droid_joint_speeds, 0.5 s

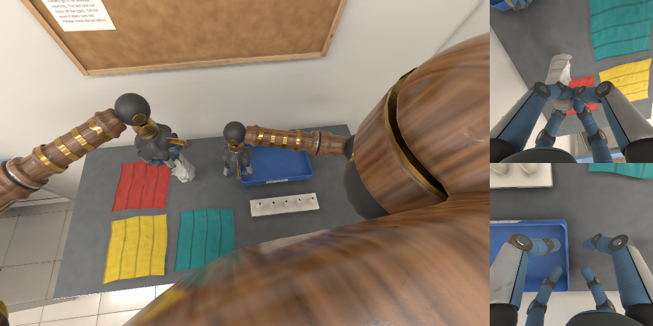R joints 72 44 -118 114 37 -90 31, 473 -191 959, 0 0 -100, 92 39 0, 61, tips 0 -40 178, 40 0 179, 0 40 179, -40 0 179. L joints 38 65 -98 117 64 -94 87, 539 57 1148, 0 0 -100, -99 -13 0, 4, tips 0 12 175, 11 3 175, -2 -12 175, -10 0 174. Torso joints 637. Base. Head -28 64. Camera 92 -29 1860, 38 -20 -90, -46 -89 0

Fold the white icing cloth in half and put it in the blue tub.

[0.00, 0.00, 0.00, 0.00, 0.00, 0.00, 0.00, 0.69, 0.000, 0.000, 0.000, 0.000, 0.000, 0.000, 0.000, 0.000, 0.000, 0.000, 0.000, 0.000, 0.05, -0.13, 0.01, 0.08, -0.10, -0.10, 0.64, 1.00, 0.000, 0.000, 0.000, 0.000, 0.000, 0.000, 0.000, 0.000, 0.000, 0.000, 0.000, 0.000, 0.001, 0.000, 0.000, 0.000, 0.00, 0.00]
